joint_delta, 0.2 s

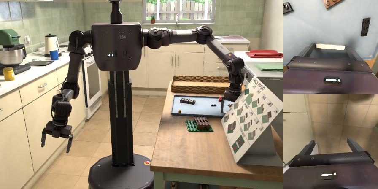R joints 17 11 -3 83 -22 -100 26, 529 -302 -16, -1 -27 -96, 8 96 -27, 110. L joints 47 97 -81 75 -58 13 48, 272 668 19, 0 0 -100, 41 91 0, 109. Torso joints 731. Base. Camera 1653 50 623, -94 6 -33, 6 100 -2

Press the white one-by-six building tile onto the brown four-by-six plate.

L500498501497499500498460 B500500500
